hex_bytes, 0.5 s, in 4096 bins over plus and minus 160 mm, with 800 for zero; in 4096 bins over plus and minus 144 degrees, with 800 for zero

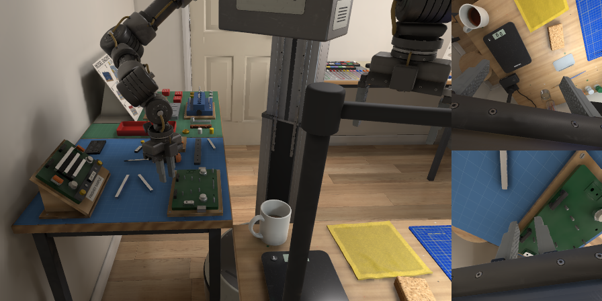R -167 522 821, 6 100 -5, 62 0 79, 25. L 297 227 525, 0 100 0, 81 0 -59, 110. Camera 590, 1 47 88, 100 -2 0

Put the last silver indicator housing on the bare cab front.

ECA7177528687B5AB2C65801800800800800800000
